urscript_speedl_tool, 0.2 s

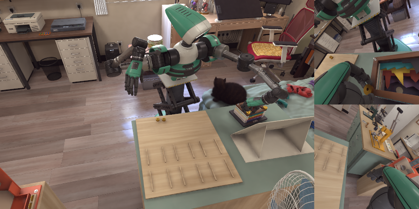R -101 616 842, 0 100 0, -27 0 -96, 96, tips 15 -12 123, 21 106 124, 4 106 125, -13 107 122, -28 104 102. L 562 823 868, 1 100 -2, 83 -2 -55, 17, tips 15 -32 124, 24 -63 126, 6 -65 125, -10 -43 56, -22 -42 51. Base. Camera 925, 0 66 75, 100 0 0

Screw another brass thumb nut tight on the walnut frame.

speedl(in_tool([0.000, 0.000, 0.000, 0.00, 0.00, 0.00]), a=5) # right
rq_move(0) # right
set_thumb([0.000, 0.000, 0.000]) # right
set_index([0.000, 0.000, 0.000]) # right
set_middle([0.000, 0.000, 0.000]) # right
set_ring([0.000, 0.000, 0.000]) # right
set_little([0.000, 0.000, 0.000]) # right
speedl(in_tool([0.001, -0.005, -0.004, 0.05, 0.06, -0.75]), a=5) # left
rq_move(208) # left
set_thumb([0.004, 0.031, 0.005]) # left
set_index([0.005, -0.025, 0.005]) # left
set_middle([0.000, -0.021, 0.005]) # left
set_ring([0.000, 0.000, 0.000]) # left
set_little([0.000, 0.000, 0.000]) # left
set_base([0.000, 0.000, 0.00])
